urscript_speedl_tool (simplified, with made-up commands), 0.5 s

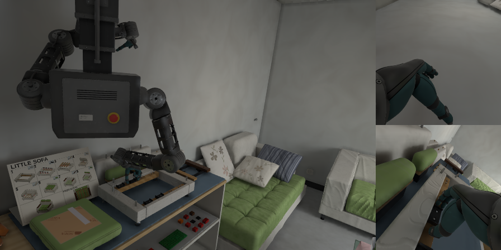R -284 749 1404, 0 100 0, 63 0 78, 58, tips 14 11 124, 24 83 125, 6 84 125, -10 42 60. L -403 -48 1590, -69 54 48, -39 27 -88, 96, tips 15 12 123, 21 -106 124, 4 -106 125, -13 -107 122. Base. Camera 864, 2 25 97, 100 -9 0

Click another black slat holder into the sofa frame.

right: speedl(in_tool([0.000, -0.001, -0.027, 0.00, -0.02, -0.02]), a=5)
right: rq_move(108)
right: set_thumb([0.002, 0.001, 0.000])
right: set_index([0.000, 0.000, 0.000])
right: set_middle([0.000, -0.004, 0.002])
right: set_ring([0.000, -0.003, 0.010])
left: speedl(in_tool([0.000, 0.000, 0.000, 0.00, 0.00, 0.00]), a=5)
left: rq_move(0)
left: set_thumb([0.000, 0.000, 0.000])
left: set_index([0.000, 0.000, 0.000])
left: set_middle([0.000, 0.000, 0.000])
left: set_ring([0.000, 0.000, 0.000])
set_base([0.000, 0.000, 0.000])
